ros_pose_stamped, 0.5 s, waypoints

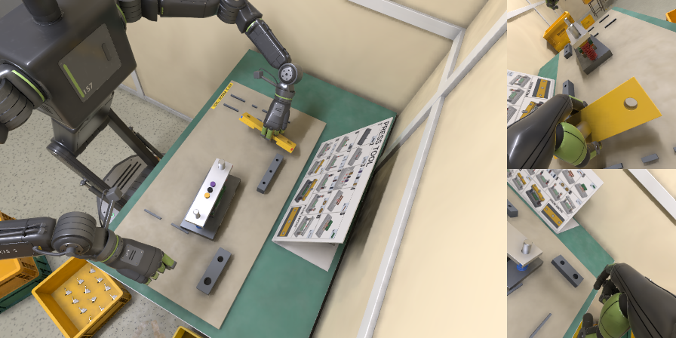R 480 -331 182, 0 0 -100, 98 21 0, 26, tips 16 19 107, 17 75 108, 6 44 74, -10 40 66, -21 39 59. L 532 240 46, 0 0 -100, -13 99 0, 17, tips 13 -29 123, 24 -63 122, 6 -57 121, -10 -42 56, -22 -42 51. Base. Camera 719 -380 972, -16 44 -88, 89 46 7
right_pose: {position: {x: 0.4804, y: -0.3314, z: 0.1819}, orientation: {x: 0.630, y: 0.776, z: -0.002, w: 0.001}}
right_gripper: {position: 0.0259}
right_thumb: {thumb_x: 0.0159, thumb_y: 0.0186, thumb_z: 0.1065}
right_index: {index_x: 0.0165, index_y: 0.0755, index_z: 0.1076}
right_middle: {middle_x: 0.0062, middle_y: 0.0436, middle_z: 0.0740}
right_ring: {ring_x: -0.0099, ring_y: 0.0401, ring_z: 0.0659}
right_little: {little_x: -0.0212, little_y: 0.0390, little_z: 0.0593}
left_pose: {position: {x: 0.5325, y: 0.2402, z: 0.0457}, orientation: {x: 0.064, y: -0.998, z: -0.002, w: 0.002}}
left_gripper: {position: 0.0166}
left_thumb: {thumb_x: 0.0134, thumb_y: -0.0287, thumb_z: 0.1233}
left_index: {index_x: 0.0238, index_y: -0.0633, index_z: 0.1224}
left_middle: {middle_x: 0.0061, middle_y: -0.0572, middle_z: 0.1208}
left_ring: {ring_x: -0.0102, ring_y: -0.0423, ring_z: 0.0556}
left_little: {little_x: -0.0219, little_y: -0.0422, little_z: 0.0511}
base: {forward: 0.0000, left: 0.0000, turn_left: 0.000}

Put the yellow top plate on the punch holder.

right_pose: {position: {x: 0.4802, y: -0.3314, z: 0.1821}, orientation: {x: 0.630, y: 0.776, z: -0.002, w: 0.001}}
right_thumb: {thumb_x: 0.0159, thumb_y: 0.0187, thumb_z: 0.1065}
right_index: {index_x: 0.0163, index_y: 0.0757, index_z: 0.1075}
right_middle: {middle_x: 0.0062, middle_y: 0.0437, middle_z: 0.0741}
right_ring: {ring_x: -0.0099, ring_y: 0.0402, ring_z: 0.0651}
right_little: {little_x: -0.0207, little_y: 0.0390, little_z: 0.0586}
left_pose: {position: {x: 0.5327, y: 0.2441, z: 0.0464}, orientation: {x: 0.064, y: -0.998, z: 0.002, w: -0.019}}
left_gripper: {position: 0.0014}
left_thumb: {thumb_x: 0.0204, thumb_y: -0.0671, thumb_z: 0.1051}
left_index: {index_x: 0.0215, index_y: -0.0480, index_z: 0.1183}
left_middle: {middle_x: 0.0057, middle_y: -0.0529, middle_z: 0.1199}
left_ring: {ring_x: -0.0102, ring_y: -0.0420, ring_z: 0.0562}
left_little: {little_x: -0.0214, little_y: -0.0417, little_z: 0.0516}
